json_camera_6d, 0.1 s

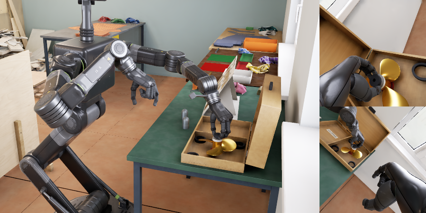R -56 -17 1360, -2 93 36, 99 6 -10, 41, tips 15 8 124, 15 85 126, 6 43 74, -10 40 66, -21 39 60. L 252 121 1536, -2 93 36, -59 -30 75, 25, tips 17 -23 124, 24 -65 125, 5 -62 124, -10 -43 56, -22 -42 51. Base. Camera 1556, 2 -93 -36
{"right": {"position": [-0.056, -0.017, 1.360], "rotation": [0.114, -0.355, 0.928, 0.993, 0.056, -0.101], "gripper": 0.041, "thumb": [0.015, 0.008, 0.124], "index": [0.015, 0.085, 0.126], "middle": [0.006, 0.043, 0.074], "ring": [-0.010, 0.040, 0.066], "little": [-0.021, 0.039, 0.060]}, "left": {"position": [0.252, 0.121, 1.536], "rotation": [-0.809, 0.199, -0.553, -0.588, -0.303, 0.750], "gripper": 0.025, "thumb": [0.017, -0.023, 0.124], "index": [0.024, -0.065, 0.125], "middle": [0.005, -0.062, 0.124], "ring": [-0.010, -0.043, 0.056], "little": [-0.022, -0.042, 0.051]}, "base": [0.000, 0.000, 0.000]}

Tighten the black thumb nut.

{"right": {"position": [-0.056, -0.016, 1.360], "rotation": [0.114, -0.355, 0.928, 0.993, 0.056, -0.101], "gripper": 0.041, "thumb": [0.014, 0.008, 0.124], "index": [0.015, 0.085, 0.126], "middle": [0.006, 0.043, 0.074], "ring": [-0.010, 0.040, 0.066], "little": [-0.021, 0.039, 0.060]}, "left": {"position": [0.250, 0.121, 1.534], "rotation": [-0.831, 0.183, -0.525, -0.556, -0.310, 0.771], "gripper": 0.005, "thumb": [0.009, -0.053, 0.113], "index": [0.022, -0.049, 0.119], "middle": [0.006, -0.054, 0.121], "ring": [-0.011, -0.043, 0.056], "little": [-0.021, -0.041, 0.051]}, "base": [0.000, 0.000, 0.000]}
